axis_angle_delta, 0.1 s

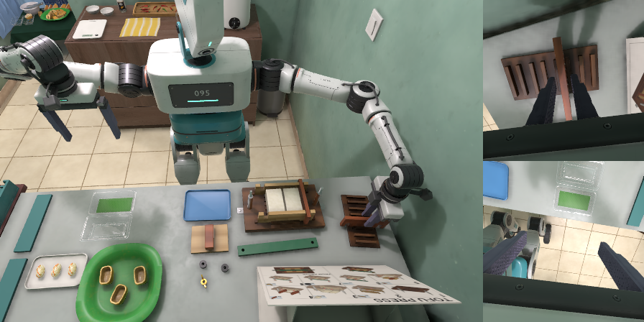R 280 -320 1111, 0 0 -100, 0 -100 0, 128. L 500 527 868, 0 0 -100, 99 -14 0, 27. Base. Camera 849 53 1712, -59 7 -80, 9 100 2

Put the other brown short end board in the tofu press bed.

left position: 0.0 0.0 0.0; gripper: 0.0
base: 0.0 0.0 0.0
